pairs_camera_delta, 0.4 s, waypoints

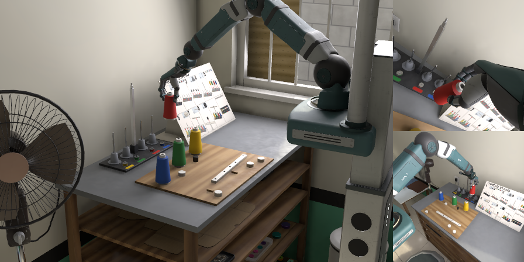R -107 -132 2186, 1 94 34, -76 -21 61, 36, tips 15 21 124, 24 72 125, 6 72 125. Base. Camera 846, 0 -94 -34

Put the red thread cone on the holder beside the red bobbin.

position x=-98 y=-10 z=-10 rotation rx=+0.3 ry=-4.6 rz=-1.1 grip=-15 thumb thumb_x=+0 thumb_y=+8 thumb_z=-1 index index_x=-1 index_y=-6 index_z=-1 middle middle_x=+0 middle_y=-3 middle_z=-1 | base forward=+0 left=+0 turn_left=+0.0
